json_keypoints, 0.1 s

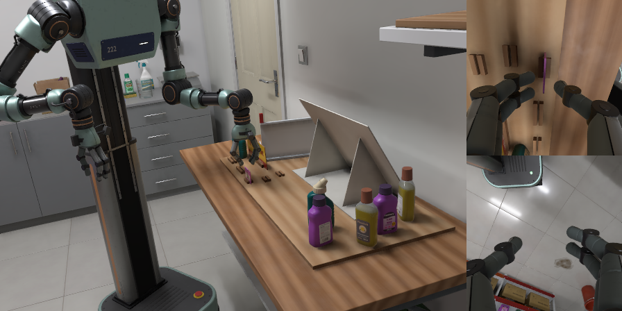R 233 -300 215, 0 0 -100, 100 0 0, 57, tips 0 -37 145, 12 36 146, -12 36 146. L 413 219 98, 0 0 -100, -57 -82 0, 24, tips 0 21 146, 12 -20 146, -12 -20 146. Base. Camera 1371 -968 667, -61 71 -34, 78 62 -10
{"right": {"points": [233.0, -300.2, 334.8, 195.1, -300.6, 214.6, 271.7, -300.3, 214.9], "thumb": [0.0, -37.4, 145.3], "index": [11.5, 36.2, 146.3], "middle": [-11.5, 36.2, 146.3]}, "left": {"points": [413.1, 218.3, 217.7, 400.9, 200.7, 97.7, 425.9, 236.5, 97.8], "thumb": [0.0, 21.1, 145.6], "index": [11.5, -19.7, 146.5], "middle": [-11.5, -19.6, 146.3]}, "base": [0.0, 0.0, 0.000]}

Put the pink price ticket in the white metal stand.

{"right": {"points": [233.0, -300.3, 334.7, 194.9, -300.7, 214.6, 272.0, -300.4, 214.9], "thumb": [0.0, -37.5, 145.2], "index": [11.5, 36.8, 146.1], "middle": [-11.5, 36.8, 146.1]}, "left": {"points": [413.1, 217.8, 212.9, 400.9, 200.2, 92.8, 425.9, 236.2, 93.0], "thumb": [0.0, 21.4, 145.5], "index": [11.5, -19.8, 146.4], "middle": [-11.5, -19.7, 146.3]}}
